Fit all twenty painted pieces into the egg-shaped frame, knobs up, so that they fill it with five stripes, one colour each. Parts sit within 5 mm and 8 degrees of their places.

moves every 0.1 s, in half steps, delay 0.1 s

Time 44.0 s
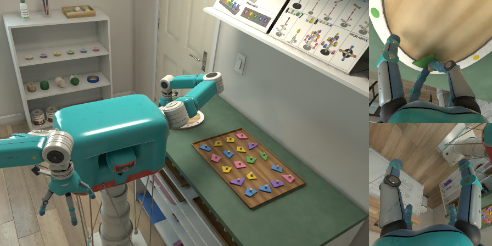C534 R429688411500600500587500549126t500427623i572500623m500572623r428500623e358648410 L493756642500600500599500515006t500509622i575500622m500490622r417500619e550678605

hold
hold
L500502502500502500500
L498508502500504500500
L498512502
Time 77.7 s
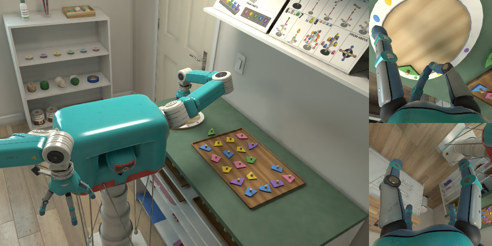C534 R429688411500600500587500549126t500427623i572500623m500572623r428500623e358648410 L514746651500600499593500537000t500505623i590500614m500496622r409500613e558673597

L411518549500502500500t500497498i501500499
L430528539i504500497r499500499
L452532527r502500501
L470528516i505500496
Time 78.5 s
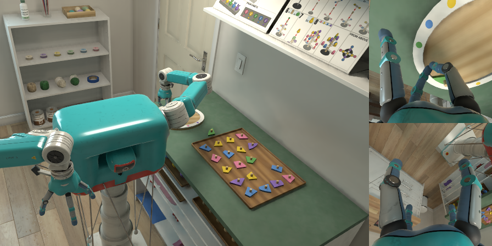C534 R429688411500600500587500549126t500427623i572500623m500572623r428500623e358648410 L490755663500600499594500535000t500506623i587500616m500496623r414500616e538684612

hold
L500498500
hold
hold
L509486494t500498498i504500497m500503498
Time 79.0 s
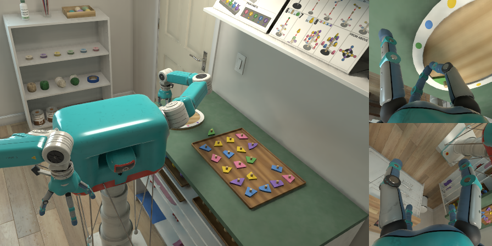C534 R429688411500600500587500549126t500427623i572500623m500572623r428500623e358648410 L490756664500600500594500535000t500506623i587500616m500496623r414500616e538684612

L520474488t500501499i506500495m500499499r497500498
L541470478t500508500i505500496m500491500r493500495
L559474467500502502500t500512501i509500492m500486501r491500494
L579480455r492500494
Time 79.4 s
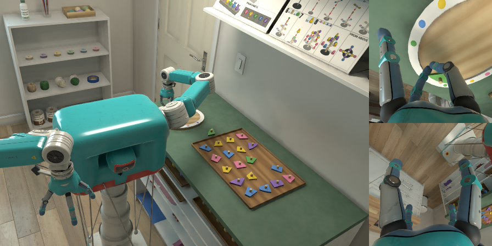C534 R429688411500600500587500549126t500427623i572500623m500572623r428500623e358648410 L495752661500600500594500535000t500508622i588500615m500494622r412500615e543681609

L594486448
L605492442t500502500
L611498439i506500495m500499500
L614500436500502498500
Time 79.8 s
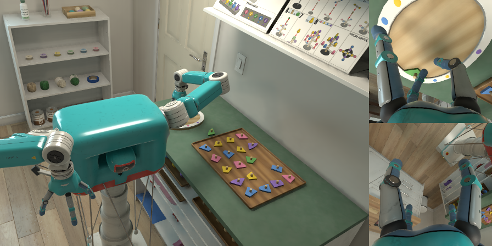C534 R429688411500600500587500549126t500427623i572500623m500572623r428500623e358648410 L514749650499600500594501534023t500518623i592500612m500482623r404500609e559673597

L612498437t500499500i503500497m500501500
L612498437
L611498439i501500499
L596498448i502500498
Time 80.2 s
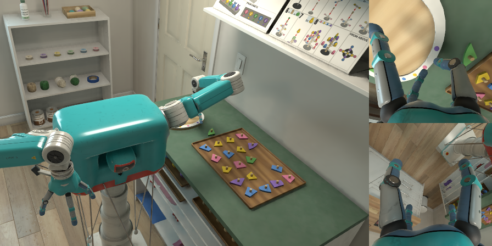C534 R429688411500600500587500549126t500427623i572500623m500572623r428500623e358648410 L536749639500600501594500534022t500518623i595500609m500482623r404500609e570663580

L581498457i502500498
L561500466i503500497
L544498476
L528498487i502500498
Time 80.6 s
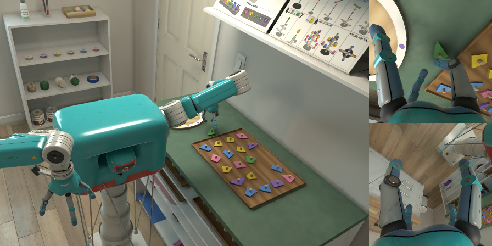C534 R429688411500600500587500549126t500427623i572500623m500572623r428500623e358648410 L555749628500600500594500534021t500517623i594500611m500483623r404500609e573656568

L517498493
L508498497
hold
Li502500498
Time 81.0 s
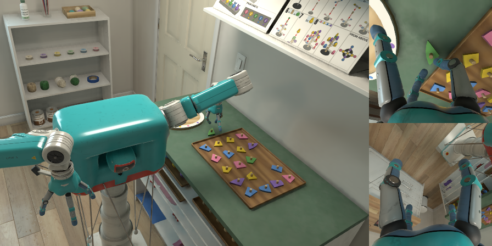C534 R429688411500600500587500549126t500427623i572500623m500572623r428500623e358648410 L561749625500600500594500534021t500517623i593500612m500483623r404500609e573655566

hold
hold
L500520502500492500500i502500498
L501540504500484500500i504500496
L501540504500488500500
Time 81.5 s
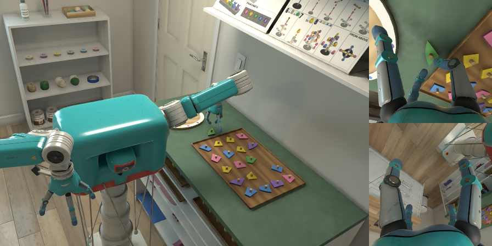C534 R429689411500600500587500549126t500427623i572500623m500572623r428500623e358648410 L561751625500600500593500536021t500517623i592500612m500483623r404500609e573655567

L500530502
L500524500
L500522500t500495500m500504500
L500514500m500505500
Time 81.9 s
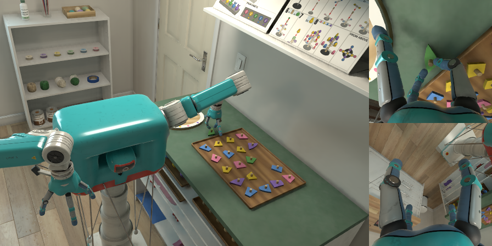C534 R429688411500600500587500549126t500427623i572500623m500572623r428500623e358648410 L561758625500600500591500541021t500517623i592500612m500483623r404500609e573658571

L500506500t500495500m500505500
Lt500494500m500506500
Lt500495500m500506500
Lt500495500m500506500
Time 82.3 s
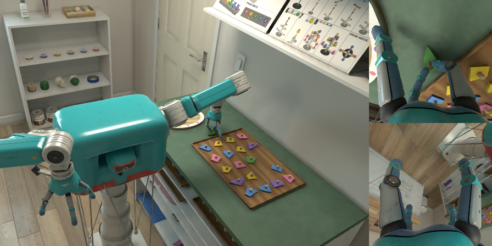C534 R429688411500600500587500549126t500427623i572500623m500572623r428500623e358648410 L561761625500600500591500541011t500511623i592500612m500488623r404500609e573659572

L498498502t500494500m500506500
L498496502t500497498m500505497
L496484503t500494496i502500498m500510494r502500501
L492470503i501500499r504500503
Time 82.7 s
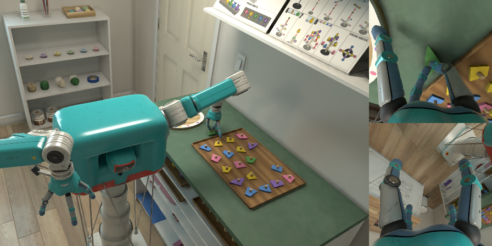C534 R429688411500600500587500549126t500427623i572500623m500572623r428500623e358648410 L561760625500600500591500541002t500507624i592500612m500492624r404500609e573659572

L480454512t500494497i499500501m500509495r505500504
L463446521t500493497i499500501m500510495r505500504
L439450534500502500500t500492496i498500501m500511494r505500504
L419458545i498500501m500512493r505500504
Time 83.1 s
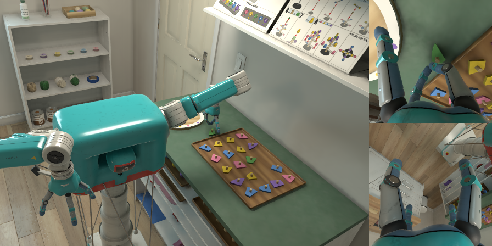C534 R429689411500600500587500549126t500427623i572500623m500572623r428500623e358648410 L558753627500600500591500541000t500505622i590500614m500495622r408500612e573657570

L404474554498504500500t500491495i498500501m500513492r506500504
L399488559t500490494i495500503m500514491r506500504
L393494560500504500500t500496498i494500504m500506497r506500504
L393496560500504500500t500499499m500503499r505500503
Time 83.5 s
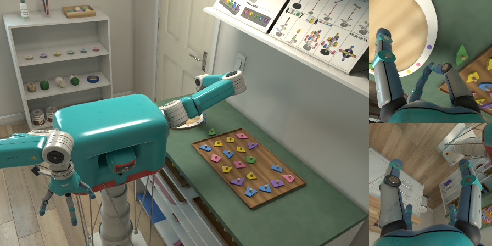C534 R429688411500600500587500549126t500427623i572500623m500572623r428500623e358648410 L537746638500600500592500538000t500504622i587500616m500495622r415500617e569663580

L393498560500504500500i497500502r501500501
L393500560500504500500i500500499m500503498r499500499
L393502560502504500500i502500498r497500498
L397506558502504500500i503500498r497500498
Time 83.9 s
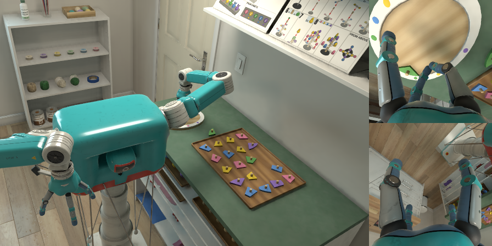C534 R429688411500600500587500549126t500427623i572500623m500572623r428500623e358648410 L514746651500600499593500536000t500505623i582500619m500495623r417500619e559673597

L409514549i503500498r497500498
L428522540500502502500i502500499
L452526527
L469526518
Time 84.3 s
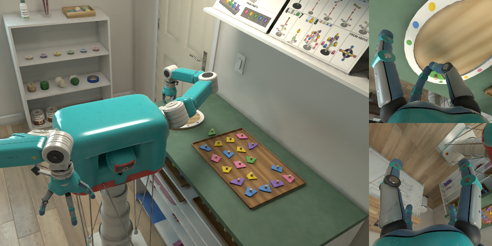C534 R429688411500600500587500549126t500427623i572500623m500572623r428500623e358648410 L495749662500600500594500533000t500505623i585500617m500495622r415500617e543681609

L483520509i501500500
L492512503
L498506502
hold
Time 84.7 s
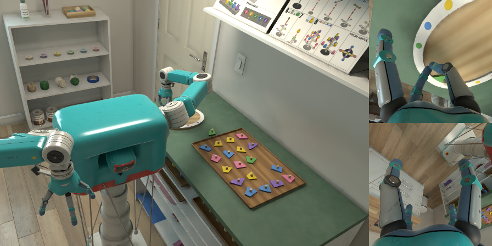C534 R429688411500600500587500549126t500427623i572500623m500572623r428500623e358648410 L490754664500600500594501533000t500505623i587500616m500495622r414500616e538684612

Li501500499
hold
hold
L511488494t500499499i502500499m500502499r499500499
L524478485t500505500i504500497m500496500r495500496
